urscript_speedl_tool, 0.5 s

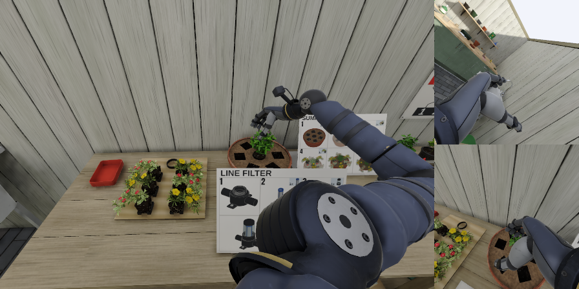R 152 391 589, -51 86 -5, -10 0 100, 72, tips 15 3 124, 20 90 126, 4 90 125, -13 91 122, -28 92 108. L -525 140 -14, -29 -6 95, 95 10 30, 96, tips 15 12 123, 21 -106 124, 4 -106 125, -13 -107 122, -28 -104 102. Base. Head -55 38. Camera 693, 0 62 79, 100 0 0

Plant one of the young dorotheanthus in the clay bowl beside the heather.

speedl(in_tool([0.145, -0.030, 0.188, -0.04, -0.40, 0.06]), a=5) # right
rq_move(64) # right
set_thumb([0.000, 0.000, 0.000]) # right
set_index([0.000, 0.000, 0.000]) # right
set_middle([0.000, 0.000, 0.000]) # right
set_ring([0.000, 0.000, 0.000]) # right
set_little([0.000, 0.000, 0.000]) # right
speedl(in_tool([0.000, 0.000, 0.000, 0.00, 0.00, 0.00]), a=5) # left
rq_move(0) # left
set_thumb([0.000, 0.000, 0.000]) # left
set_index([0.000, 0.000, 0.000]) # left
set_middle([0.000, 0.000, 0.000]) # left
set_ring([0.000, 0.000, 0.000]) # left
set_little([0.000, 0.000, 0.000]) # left
set_base([0.000, 0.000, 0.000])
set_head([0.00, 0.00])
